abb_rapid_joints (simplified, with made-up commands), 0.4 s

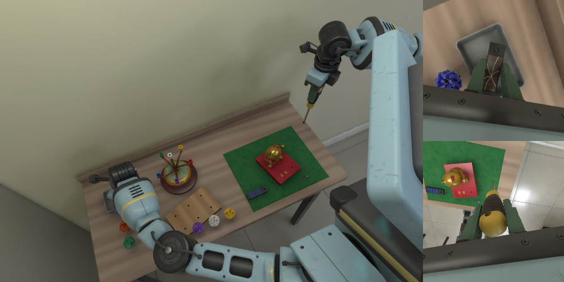R joints 131 15 -84 80 -77 102 -137, 522 -48 1086, -2 0 -100, 41 -91 -1, 33. L joints 91 59 -64 49 -121 68 48, 587 684 843, 23 34 -91, 82 -57 -1, 25. Torso joints 407. Base. Camera 86 445 1769, 51 -15 -84, -38 -92 -7
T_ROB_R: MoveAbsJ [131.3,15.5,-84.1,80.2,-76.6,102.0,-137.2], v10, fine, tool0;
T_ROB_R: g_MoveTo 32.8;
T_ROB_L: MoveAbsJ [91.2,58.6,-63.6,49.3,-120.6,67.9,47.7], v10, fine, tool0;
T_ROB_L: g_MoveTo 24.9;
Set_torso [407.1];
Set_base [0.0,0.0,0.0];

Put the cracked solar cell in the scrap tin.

T_ROB_R: g_MoveTo 15.0;
T_ROB_L: MoveAbsJ [90.8,57.4,-63.7,46.9,-120.6,66.6,47.2], v30, fine, tool0;
T_ROB_L: g_MoveTo 19.3;
